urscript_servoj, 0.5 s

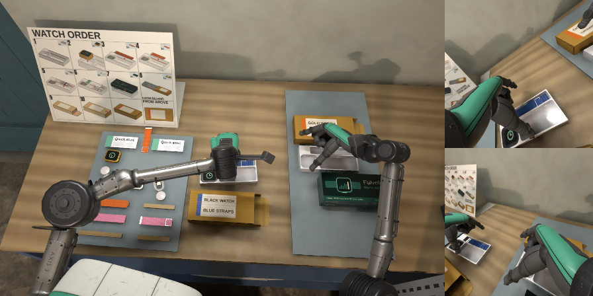R joints 69 56 -17 74 97 -85 7, 615 -351 111, -13 62 -77, 98 20 -1, 66, tips 15 -8 124, 15 101 125, 7 43 75, -10 40 66, -22 39 60. L joints 123 -3 -99 73 70 -77 85, 605 -143 58, 1 -4 -100, -100 -8 -1, 70, tips 15 11 123, 16 -105 124, 7 -44 74, -10 -40 66, -21 -39 59. Torso joints 117. Base. Camera 186 -154 907, 47 4 -88, 6 -100 -2
servoj([1.2049, 0.9804, -0.3043, 1.2982, 1.6884, -1.4789, 0.1273]) # right
rq_move(81) # right
set_thumb([0.015, -0.008, 0.124]) # right
set_index([0.015, 0.101, 0.125]) # right
set_middle([0.007, 0.043, 0.075]) # right
set_ring([-0.010, 0.040, 0.066]) # right
set_little([-0.022, 0.039, 0.060]) # right
servoj([2.1422, -0.0437, -1.7228, 1.2727, 1.2235, -1.3509, 1.4774]) # left
rq_move(68) # left
set_thumb([0.015, 0.011, 0.123]) # left
set_index([0.016, -0.105, 0.124]) # left
set_middle([0.007, -0.044, 0.074]) # left
set_ring([-0.010, -0.040, 0.066]) # left
set_little([-0.021, -0.039, 0.059]) # left
set_torso([0.117])
set_base([0.000, 0.000, 0.0000])

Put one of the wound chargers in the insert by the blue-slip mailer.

servoj([1.2047, 0.9808, -0.3046, 1.3024, 1.6876, -1.4782, 0.1306]) # right
set_ring([-0.010, 0.040, 0.067]) # right
set_little([-0.021, 0.039, 0.059]) # right
servoj([2.1628, 0.1107, -1.6905, 1.4356, 1.2309, -1.3204, 1.3875]) # left
rq_move(100) # left
set_thumb([0.015, 0.001, 0.125]) # left
set_index([0.015, -0.093, 0.126]) # left
set_ring([-0.010, -0.041, 0.066]) # left
set_base([0.000, 0.000, -0.0001])
